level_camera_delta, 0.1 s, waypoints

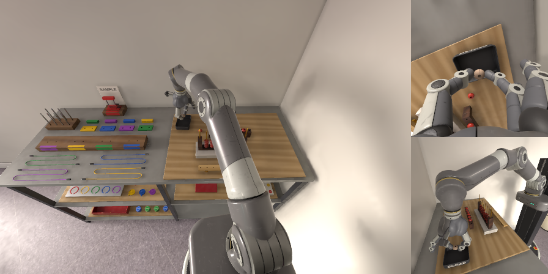R -142 679 774, -3 100 9, 39 -7 92, 22, tips 0 -24 175, 30 95 176, 0 21 178, -30 95 176. Base. Camera 773, 0 76 65, 100 0 0

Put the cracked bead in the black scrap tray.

R498514504501499501485t500507497i500500500m500489497r500501500 B500500500
